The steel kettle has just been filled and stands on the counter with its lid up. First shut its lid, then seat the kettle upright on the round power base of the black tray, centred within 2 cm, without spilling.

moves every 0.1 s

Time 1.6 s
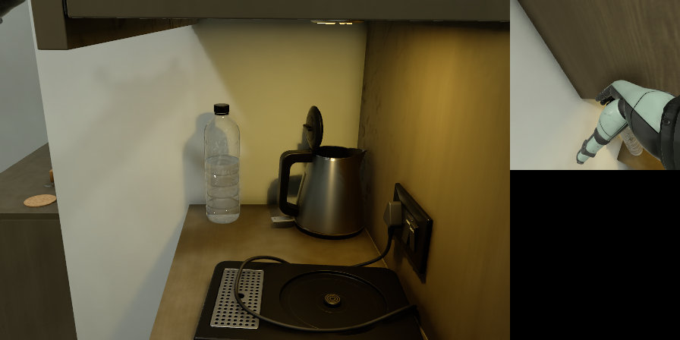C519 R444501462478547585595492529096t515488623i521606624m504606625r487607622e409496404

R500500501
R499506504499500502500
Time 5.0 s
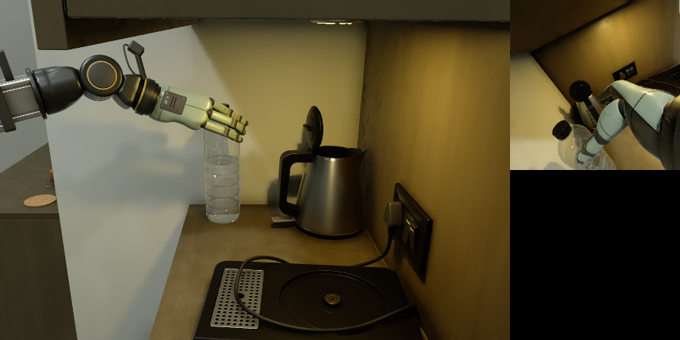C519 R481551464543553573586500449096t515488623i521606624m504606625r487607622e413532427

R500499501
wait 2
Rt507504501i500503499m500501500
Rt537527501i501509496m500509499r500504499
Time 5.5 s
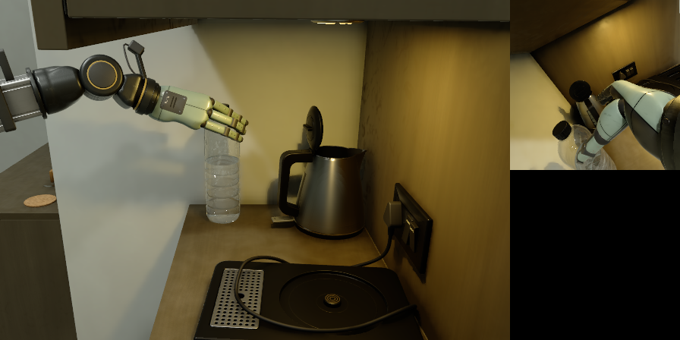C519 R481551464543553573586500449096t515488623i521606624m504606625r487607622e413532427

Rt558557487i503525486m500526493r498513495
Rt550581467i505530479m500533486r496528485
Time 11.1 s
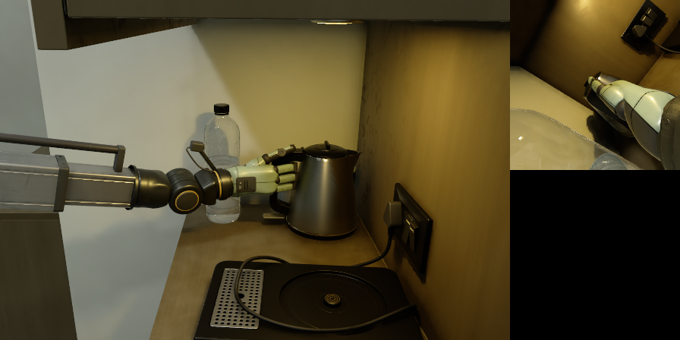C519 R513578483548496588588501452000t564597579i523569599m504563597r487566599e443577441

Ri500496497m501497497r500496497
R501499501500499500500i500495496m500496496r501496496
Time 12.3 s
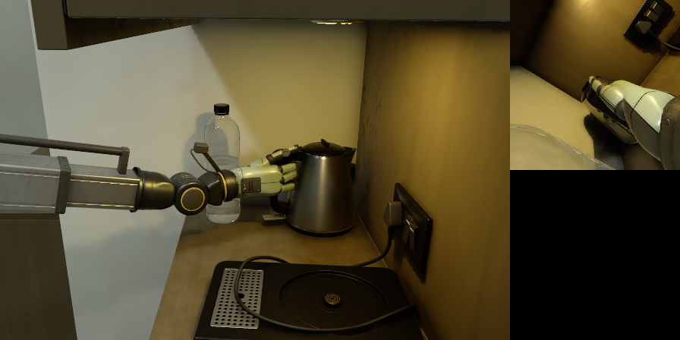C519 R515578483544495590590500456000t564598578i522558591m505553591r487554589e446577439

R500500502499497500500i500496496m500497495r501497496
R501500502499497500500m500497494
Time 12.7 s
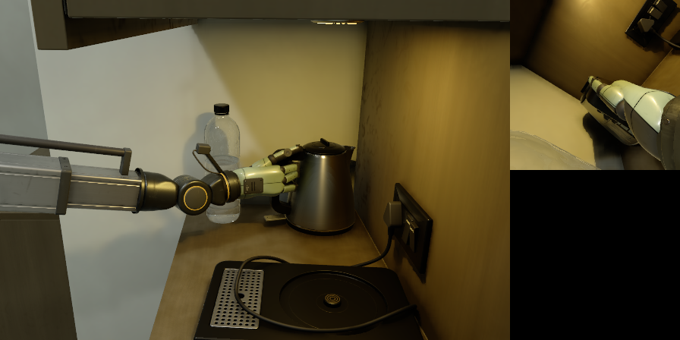C519 R515578483541495591591500459000t564597578i521556590m505550590r488552588e447578438

R500500503499496500500i500497496m500497494r501497496
R500500502i501497496m500497494
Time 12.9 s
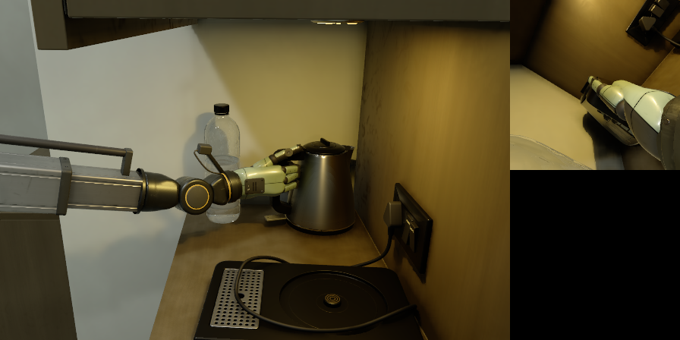C519 R515578483540495591592500460000t564597578i521556590m505550589r488552588e448578437

R500500503498497500500
R501500502499497500500i501497496m500497494r500497496
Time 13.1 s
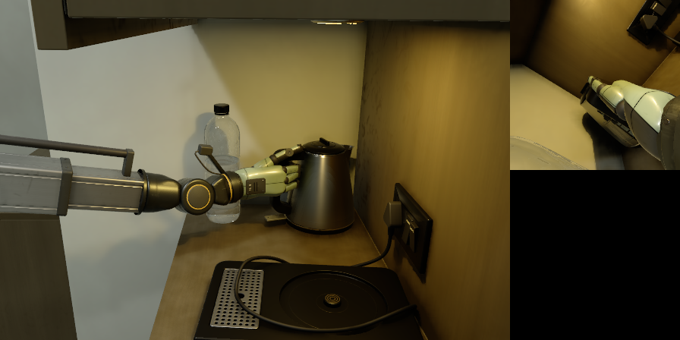C519 R515578483539495592592500461000t565597578i521555589m505548589r488551588e448578437

R502500502
R503499502501498500500i501497496
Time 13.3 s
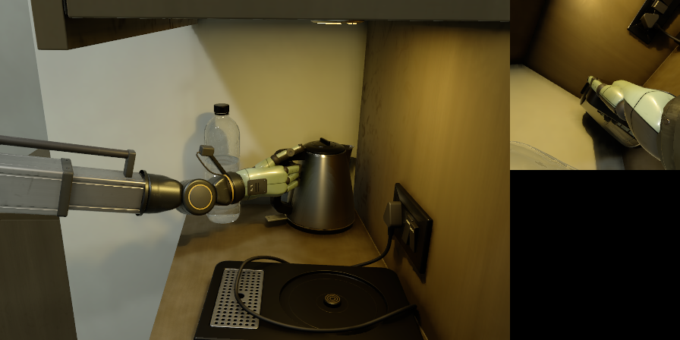C519 R516578482538494592593500462000t565597579i522554589m505546587r488550587e449578437

R503499503501498499500i501497495m500498494r500497496
Rm500498494
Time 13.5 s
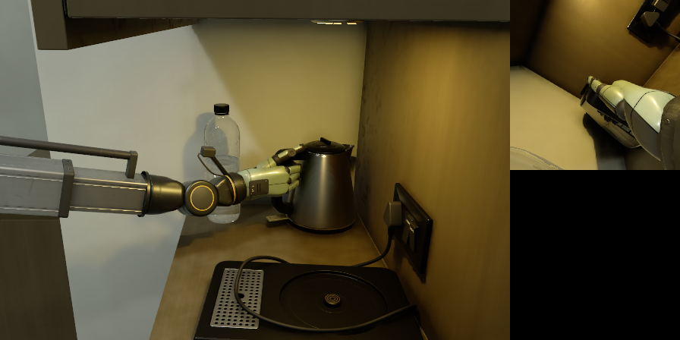C519 R517577483537492593593500463000t565596579i522554588m505545586r488549586e450578436

Ri500497495m500498494r500497496
Rm500498494
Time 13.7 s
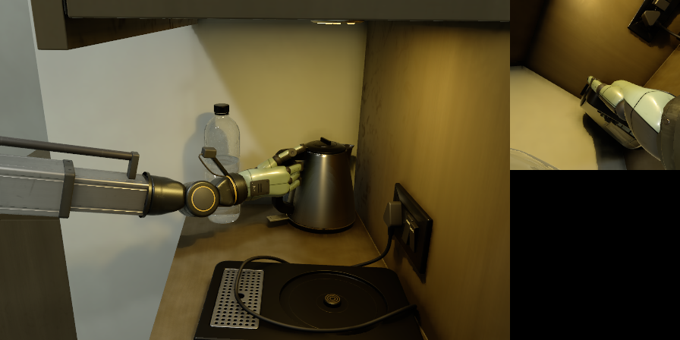C519 R517577483537492593593500463000t565596579i522554588m505544585r488548586e450579436

Rm500498494r500498496
Rm500498494r500498496
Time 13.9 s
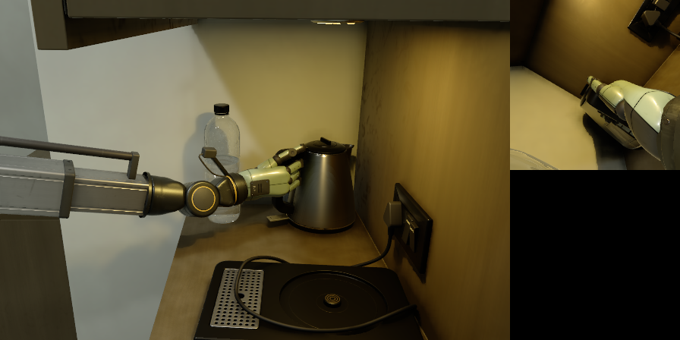C519 R517577483537492593593500463000t565596579i522554588m505542584r488548586e450579436

R499499502m500498494
R499497503500499498500
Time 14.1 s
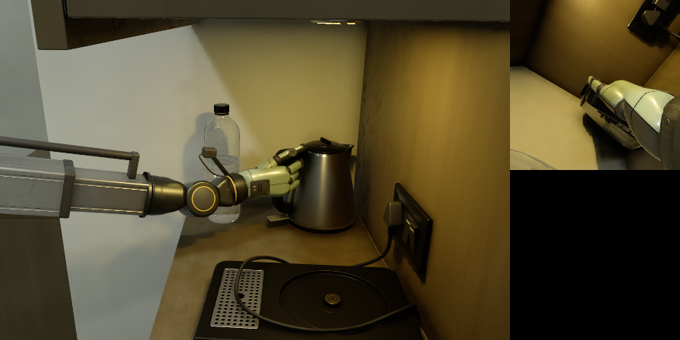C519 R517577483537492593593500463000t565596579i522554588m505541582r488548586e451579436

R499494503501500496500m500498494
R499491502502500493500i500497495r500498496
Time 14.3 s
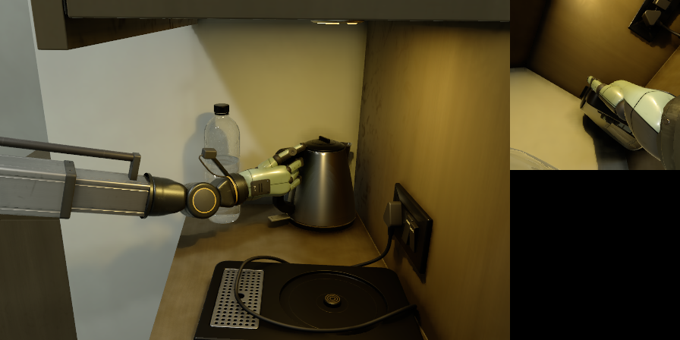C519 R517576483537489592593499463000t566596579i522553587m505539580r488547584e451579437

R499488501503501491500m500499494r500498496
R500484499504501489500i500497495m500499494r500498496
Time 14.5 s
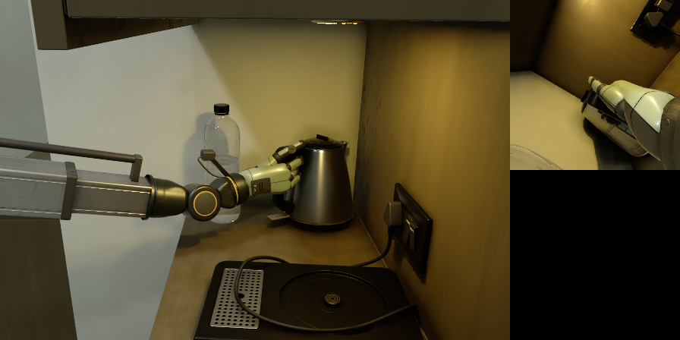C519 R517574483537485592592494462000t564597579i522552586m505538577r488545581e451580437

R500482498504501488500m500499494r500498496
R500481496504501489500m500499494r500498496
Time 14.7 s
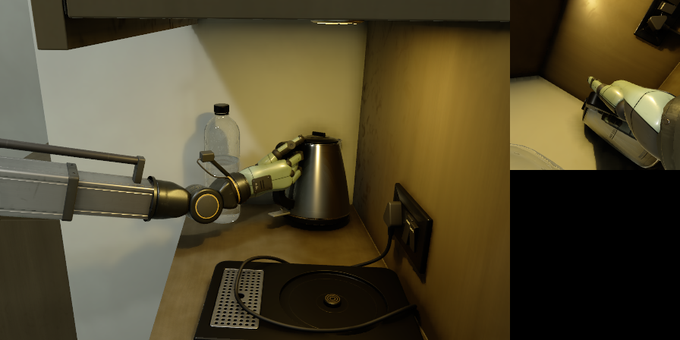C519 R518571482536480591592489461000t564597579i522551585m505537574r488543578e452581438

R499482495504501489500i500497495m500500494r500499496
R499480495504501491500m500500494r500499496
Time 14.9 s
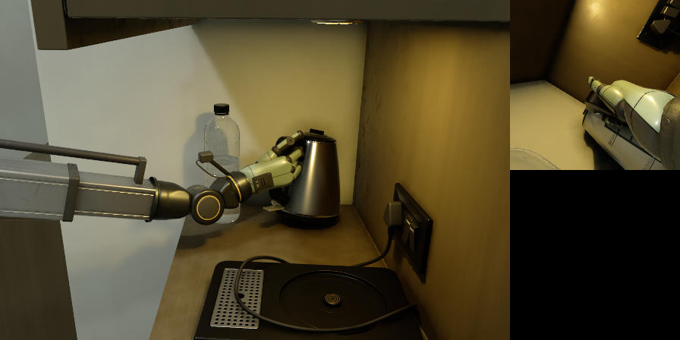C519 R518569482536477590591487460000t564597579i522550585m505536572r488543576e453581437

R500481496503501492500m500500494r500499496
R500485497502500494500i500498495m500500494r500499496
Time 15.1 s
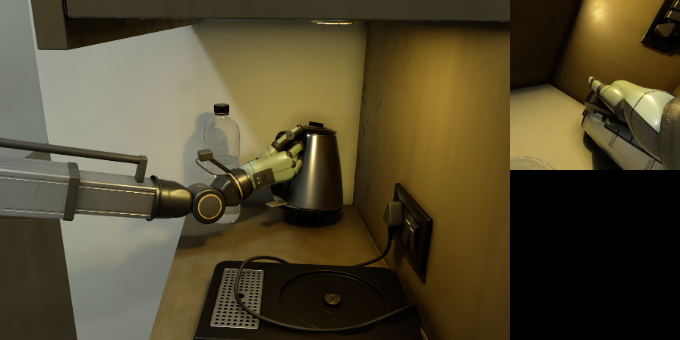C519 R518565480536473590590483459000t564597579i522549584m505534570r488542573e453581437

R499490498i500498495m500500494r500499496
Ri500498495m500500494r500499496
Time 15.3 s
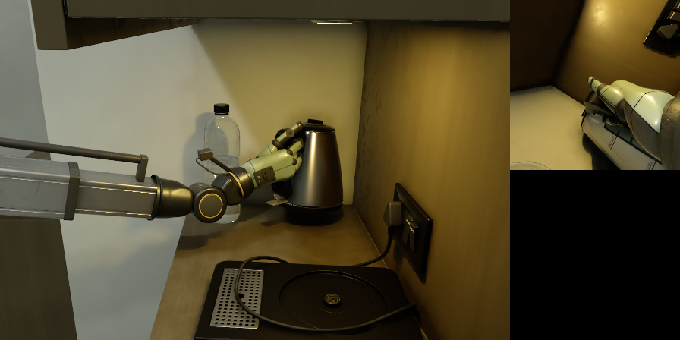C519 R518564480535473590590482460000t564597579i522549584m505533568r488541570e454580437

R499495501501500498500i500498495m500500494r500500496
Ri500498495m500501494r500500496
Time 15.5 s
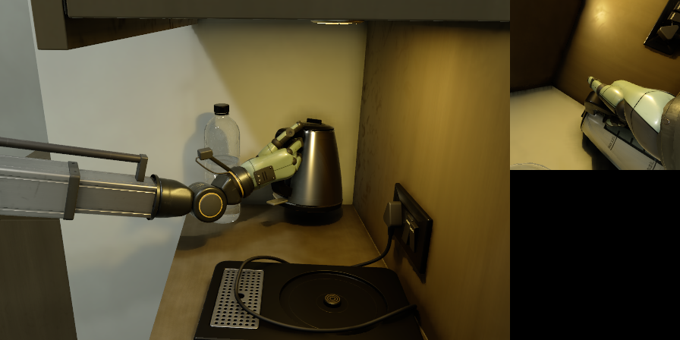C519 R518564480535473590590482459000t564597579i522548583m505532566r488541568e454580437

Ri500498495m500501494r500500496
Rm500501494r500500496
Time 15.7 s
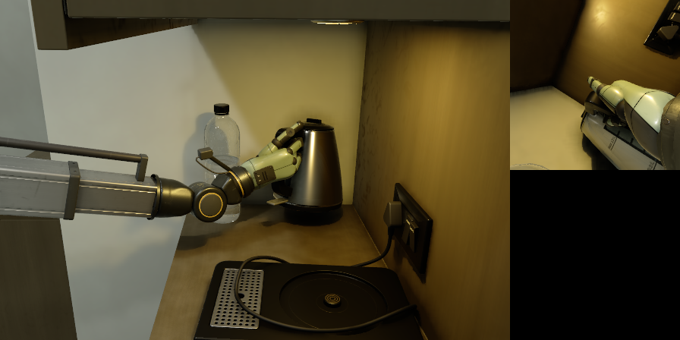C519 R518564480535473590589482459000t564596579i522548583m506531564r488541567e454580437

R498497500i500498495m500501494r500500496
R497495494503501498500m500501494
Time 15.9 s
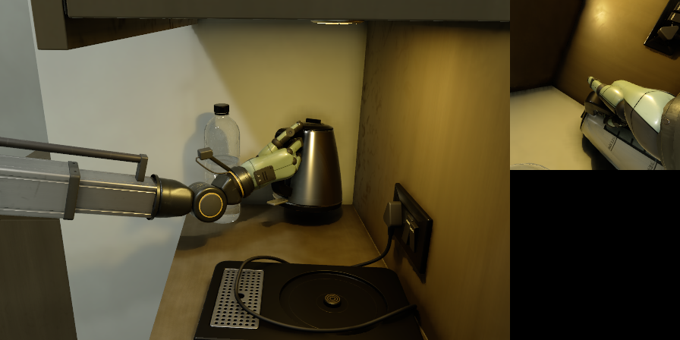C519 R518564479535473590589481459000t564596579i522547583m506531562r488541566e454580437

R495493485504502497500i500498495r500500496
R493489475505503497500
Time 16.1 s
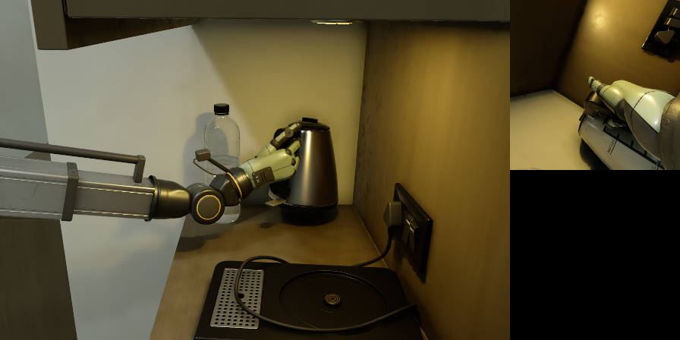C519 R517563477536471589589482458000t564597579i522546582m506530561r488540566e453580435

R492488466506504497500i500498495r500501496
R491486460507506497500i500498495r500501496
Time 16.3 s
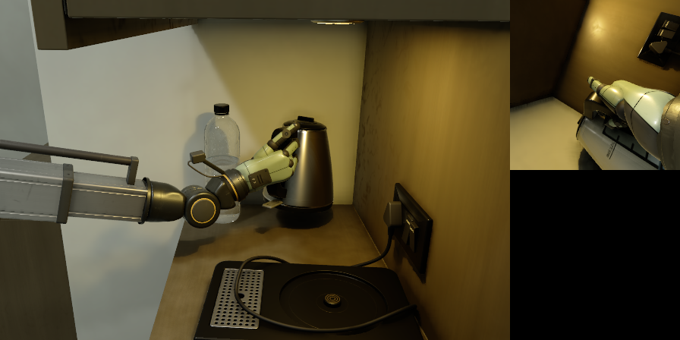C519 R516561469539467586587482454000t564596580i522545582m506530560r489538565e451580431

R491488457506508497500r500501496
R492489454505511497500i499498495
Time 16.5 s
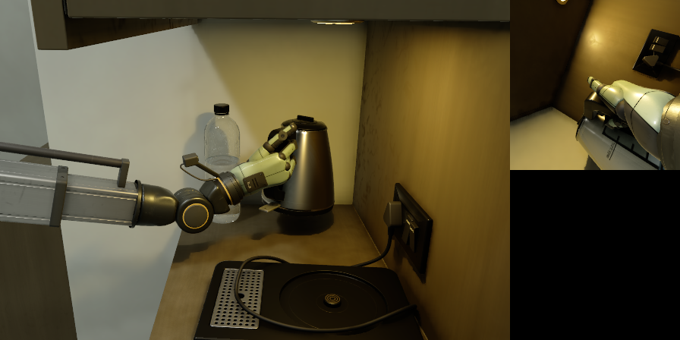C519 R515560463542465584585483450000t564596580i522545581m506529559r489538564e448579427

R492491451504513497500r499501495
R494492448502515498500i500498495
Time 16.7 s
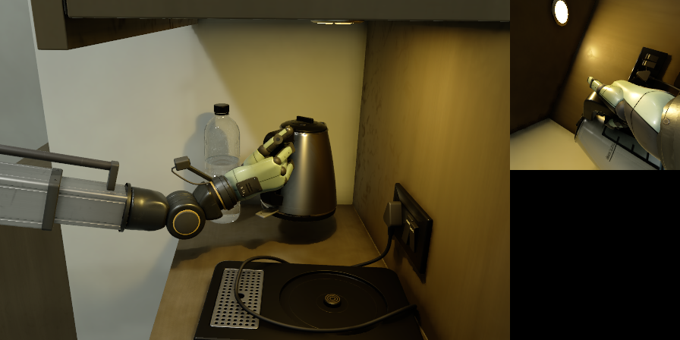C519 R514558451549462578579483442000t564596580i522544580m506529559r489537564e445579422

R495494447501517499500i500498495
R497496447501518499500r500501495
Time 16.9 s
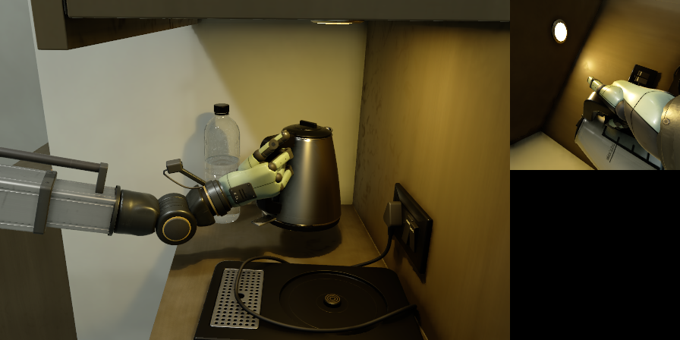C519 R513558440558463573573483434000t564596580i522543580m506529558r488537563e443578417

R498500448502518498500i500498494
R500503450501518498500
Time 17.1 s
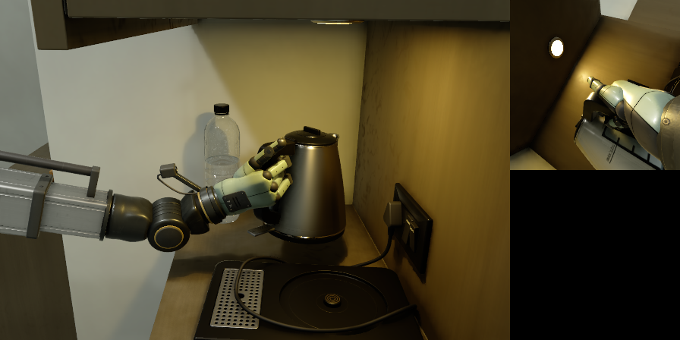C519 R513558433564463567567483428000t564596580i522543580m506529558r489536563e441578413

R502505452501517499500r500502495
R502505454501516499500
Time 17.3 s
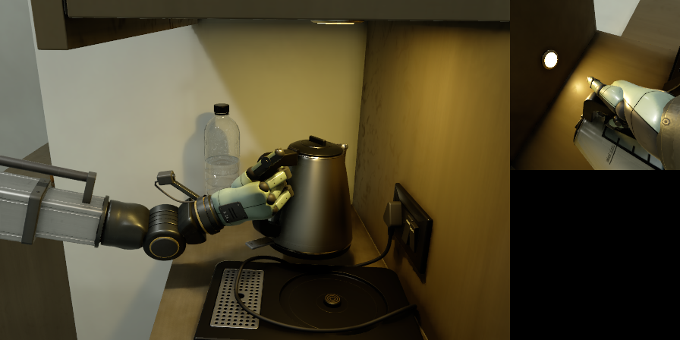C519 R514560421572463558557483419000t564596580i522543580m506529558r489536562e440579409

R503505458501514499500t499500500
R503505463501511498500
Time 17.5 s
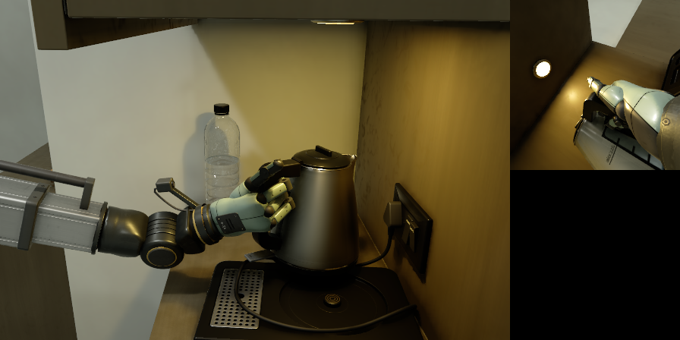C519 R515561414576463553551483416000t564596580i522543580m507529558r489536562e440580406

R503505469501508498500t499500500
R502504476501506498500t497501500
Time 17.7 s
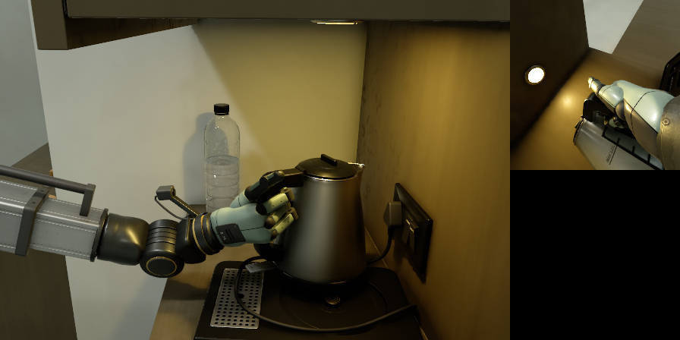C519 R516563406579462548545483413000t563596580i522543580m507529558r489536562e441582403

R501503483501505499500t496502499
R500500490t496502499
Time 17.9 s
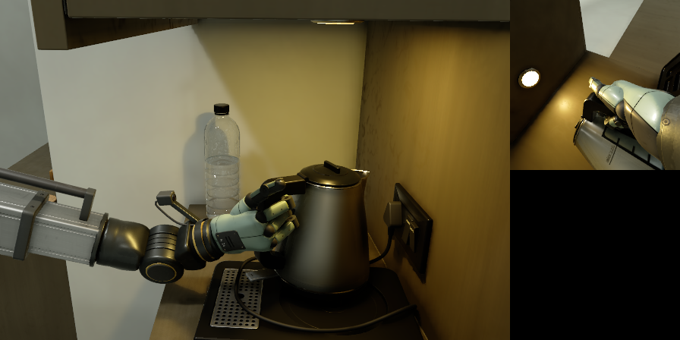C519 R516564404580462547543483412000t561597579i522543580m507529558r489536562e441583401

Rt496502499
Rt496502499
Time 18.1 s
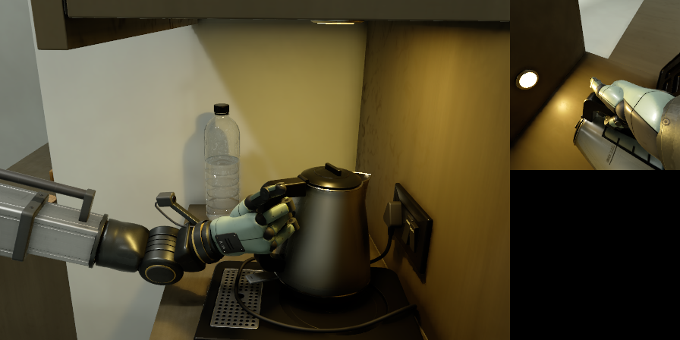C519 R516564402581462546542483411000t558599578i522543580m507529558r489536562e441583401

Rt496501499
hold
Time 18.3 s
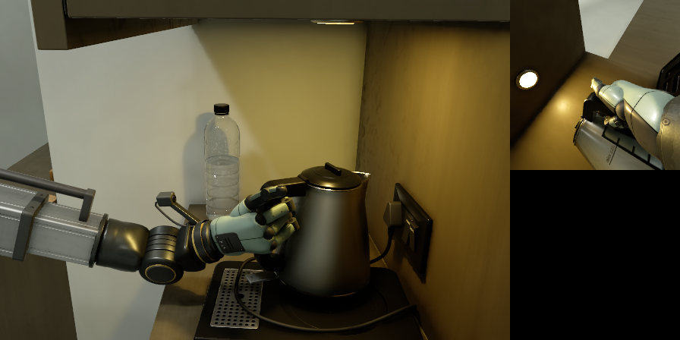C519 R516564402581462545542483411000t556600578i522543580m507529558r489536562e441583401

Rt498500500
hold
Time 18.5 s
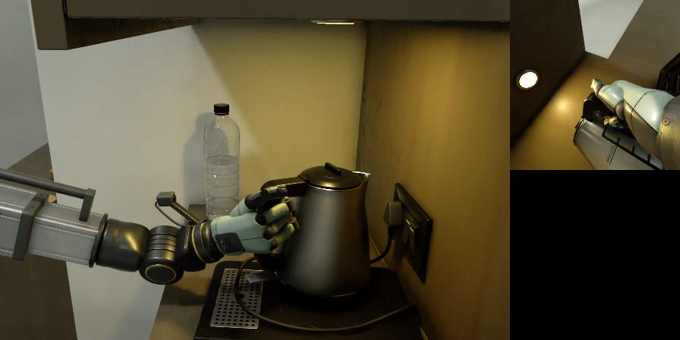C519 R516564402581462545542483411000t555600578i522543580m507529558r489536562e441583401

hold
R499496502
